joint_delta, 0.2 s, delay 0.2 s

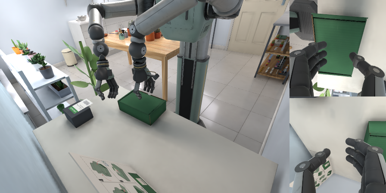R joints 93 39 -106 99 -50 -7 -35, 622 -107 948, 33 32 -89, -94 0 -35, 34, tips 0 -26 144, 23 26 146, 0 26 147, -23 26 147. L joints 109 9 -122 100 -59 17 2, 482 26 941, -5 0 -100, 100 5 -5, 51, tips 0 36 145, 23 -33 147, 0 -33 147, -23 -33 147. Torso joints 771. Base. Camera 949 490 1386, -58 -57 -58, -66 75 -9

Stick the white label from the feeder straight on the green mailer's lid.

R492637442615616300400501t500499500i500499500m500500500r500500500 L505491489449503493462495t500497500i500501500m500501500r500501500 T499 B500500500
